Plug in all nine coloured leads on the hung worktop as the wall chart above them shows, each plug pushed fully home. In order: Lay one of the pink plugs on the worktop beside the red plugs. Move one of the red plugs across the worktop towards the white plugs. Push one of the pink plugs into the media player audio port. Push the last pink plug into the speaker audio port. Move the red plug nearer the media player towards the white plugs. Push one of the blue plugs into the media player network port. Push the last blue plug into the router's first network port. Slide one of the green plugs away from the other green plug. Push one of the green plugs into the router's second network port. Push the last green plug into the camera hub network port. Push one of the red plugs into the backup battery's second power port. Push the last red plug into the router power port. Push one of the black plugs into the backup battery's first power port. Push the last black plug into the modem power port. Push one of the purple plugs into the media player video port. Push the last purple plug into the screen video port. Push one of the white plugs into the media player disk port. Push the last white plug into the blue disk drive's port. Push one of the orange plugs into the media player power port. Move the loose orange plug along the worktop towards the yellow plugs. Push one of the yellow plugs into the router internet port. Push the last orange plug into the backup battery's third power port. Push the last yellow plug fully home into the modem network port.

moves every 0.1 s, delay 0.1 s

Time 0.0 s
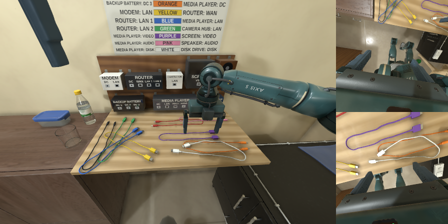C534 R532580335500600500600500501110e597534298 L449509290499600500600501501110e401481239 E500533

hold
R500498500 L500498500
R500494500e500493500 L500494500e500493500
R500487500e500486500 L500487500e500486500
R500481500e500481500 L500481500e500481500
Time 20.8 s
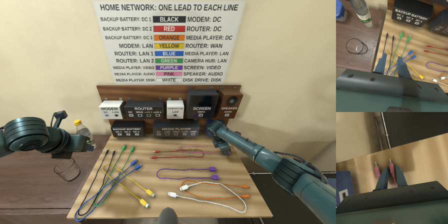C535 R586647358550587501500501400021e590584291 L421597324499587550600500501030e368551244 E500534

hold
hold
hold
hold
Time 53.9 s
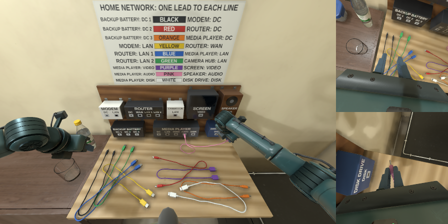C535 R587627364545586524547501412010e599582286 L421597324499587550600500501030e368551244 E500534

R499480495500481500500
R499481496500481500500
R499481497500481500500
R498481498500481500500
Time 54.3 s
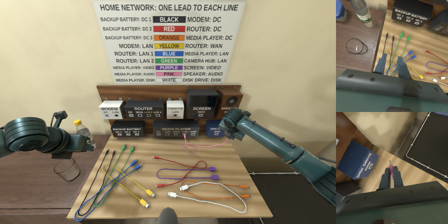C535 R586619361536586535569500428010e607579281 L421597324499587550600500501030e368551244 E500534

R498482499500482500500e516487491
R498482500500481500500
R498483501500481500500
R498483502500481500500
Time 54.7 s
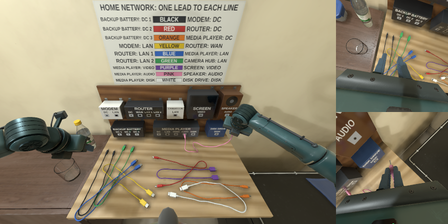C535 R585611361525586544587500450010e614574277 L421597324499587550600500501030e368551244 E500534

R498484503500482500500
R498485505501482500500
R497485508501481500500
R498485510500481500500
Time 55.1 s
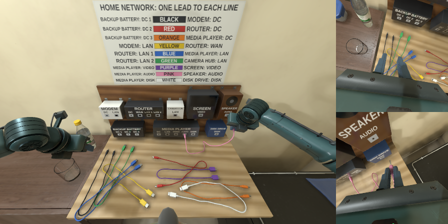C535 R584604363513586550597500476010e618570274 L421597324499587550600500501030e368551244 E500534

R498488516500483500500
R498490521500486500500
R498494520500491500500
R499496515501495500500
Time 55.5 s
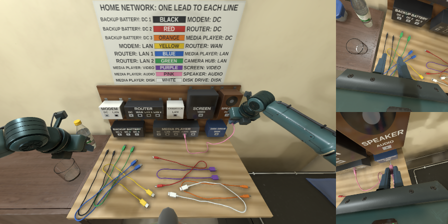C535 R583599370501586551600500499010e618568276 L421597324499587550600500501030e368551244 E500534

R499499508
hold
hold
hold
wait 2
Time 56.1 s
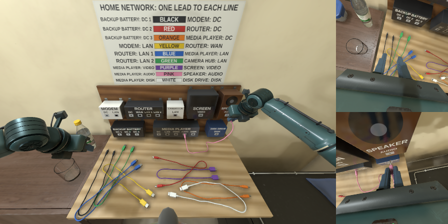C535 R583599373500585552600500501010e616568278 L421597324499587550600500501030e368551244 E500534

hold
R501500501499500500500
R501500503498500500500
R501501504
R501501505498500500500
R501501505
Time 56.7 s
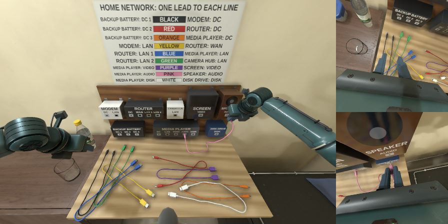C535 R583599374500586550600500501010e615568280 L421597324499587550600500501030e368551244 E500534

R501500505498500500500
R501500505
R500500506
R500501506
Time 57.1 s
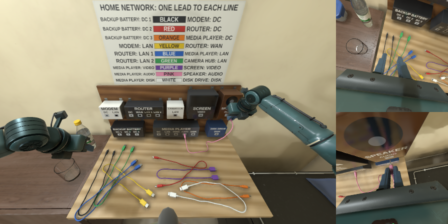C535 R584599376500588548600500501010e613567282 L421597324499587550600500501030e368551244 E500534

R500500506
R500499506
R500500506
R501500507
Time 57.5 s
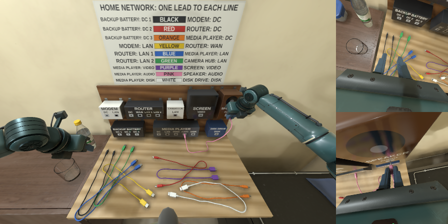C535 R584599378500588548600500501010e611567284 L421597324499587550600500501030e368551244 E500534

R501500508
R501501508
R501501509
R501501510
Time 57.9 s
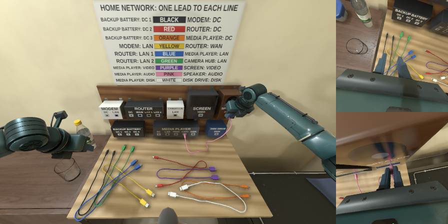C535 R584599380499588547600500501010e610567286 L421597324499587550600500501030e368551244 E500534

R501501512
R501501512
R501501512
R500502502500500500500
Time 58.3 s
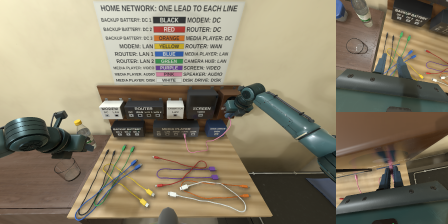C535 R584599382500589546600500501010e608567288 L421597324499586550600500501030e368551244 E500534

R500501503502500500500
R500501503
hold
hold
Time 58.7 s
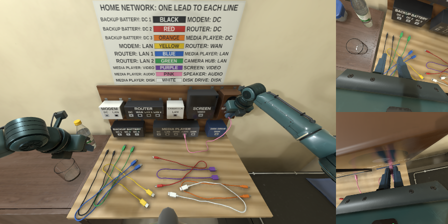C535 R584599381500588547600500501010e609567287 L421597324499587550600500501030e368551244 E500534

hold
R500501501500500500500
hold
hold
hold
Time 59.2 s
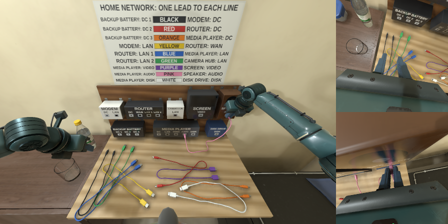C535 R584599381500588547600500501010e609567286 L421597324499587550600500501030e368551244 E500534

R500500500
hold
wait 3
R500500500500500500512 L500500500500500500494
hold
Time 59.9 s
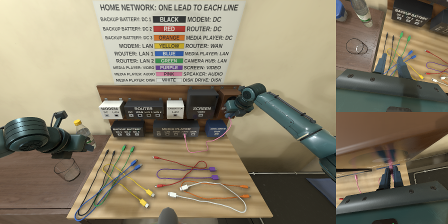C535 R584599381500588547600500501011e609567286 L421597324499587550600500501030e368551244 E500534

hold
hold
R500499499 L502501501500499500500
R500495496501500500500 L506504503500496500500
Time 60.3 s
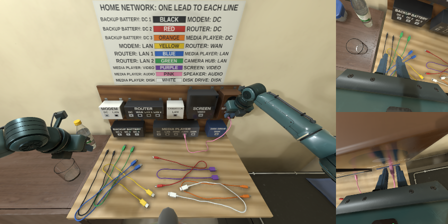C535 R584599381500588547600500501022e609567286 L421597324499587550600500501024e368551244 E500534

R501491488 L513507505500492500500
R501489476 L521512509500488500500
R501490464 L527515512500484500500
R501495454 L530517513500481501500
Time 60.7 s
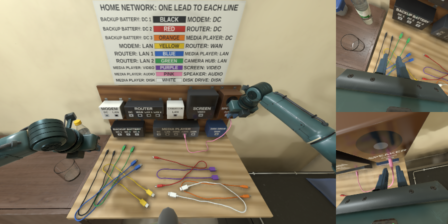C535 R584595374500588548600500501022e613566283 L428601327493587549599500515024e371558252 E500534

R502499449501500501508 L532517513500480501500
R502502447 L533517513500480500500
R502504446501500500500 L532518513501481500500
R502505447 L532518513501481500500
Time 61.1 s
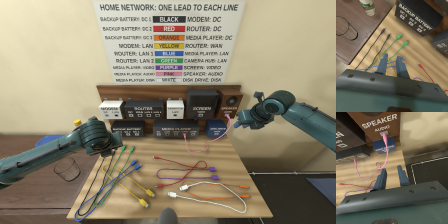C535 R585595352499587549600500501030e625565267 L441608332479587545590500543024e385574272 E500534

R502505449 L532518512500480500500
R501504455 L533518512500480500500
R501503464500500500500 L533518512500481501500e546513524
R501503476 L533517512500481500500
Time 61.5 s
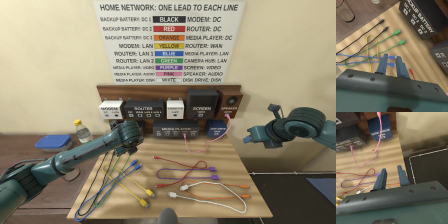C535 R586597332500587550600500501030e633556249 L455616338466587537574500567024e404584285 E500534

R500502486 L533517512500481500500e546506518
L533518512500481500500e545501516
L533519513501481500500e546499514
L534520512501481500500
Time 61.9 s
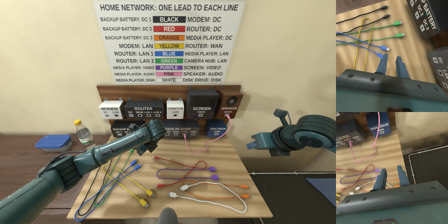C535 R586597327500587550600500501030e635550242 L469624343457586526552501586024e424586293 E500534

L532524511500482499500
L528527510500484499500
R500500500 L521528507500488499500
L513521504501493500500
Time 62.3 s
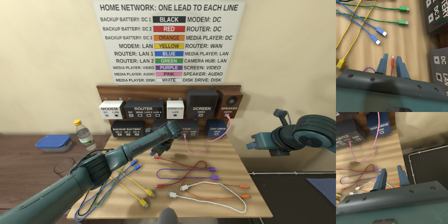C535 R586597327500587550600500501030e635550242 L481634347452586513528501596024e445587296 E500534

L506513502501497500500
hold
L500502501500500499500
hold
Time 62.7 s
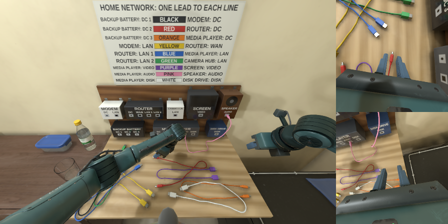C535 R586597327500587550600500501030e635550242 L484639348451586512524500597024e452587295 E500534

L500500500
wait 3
L500501500
L501503500500499500500
L502505500
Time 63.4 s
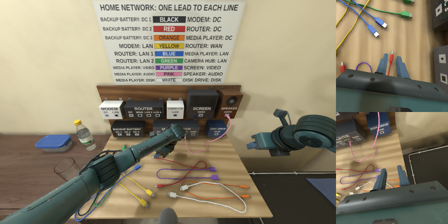C535 R586597327500587550600500501030e635550242 L484639348451587512524500597024e452587295 E500534

L502506501500499500500
L503506501500499500500
L502506500
L502505500500499500500
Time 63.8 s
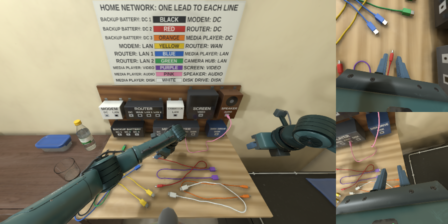C535 R586597327500587550600500501030e635550242 L485642349451587511522500598024e454587295 E500534

L501506500
L501505501
L500506500
L500505500
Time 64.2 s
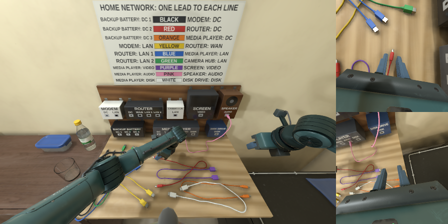C535 R586597327500587550600500501030e635550242 L485644349451586510521500598024e456588294 E500534

L500506500
L500506500
L500506500
L500506500
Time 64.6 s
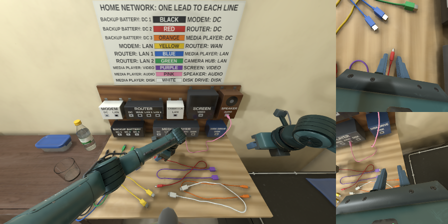C535 R586597327500587550600500501030e635550242 L485647349451586510521500598024e456588294 E500534

L500506500
L500500500
hold
hold
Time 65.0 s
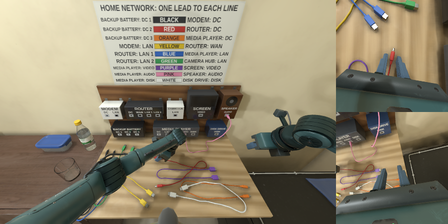C535 R586597327500587550600500501030e635550243 L485647349451586511521500598024e457589294 E500534

hold
hold
hold
L498499500
L496499501
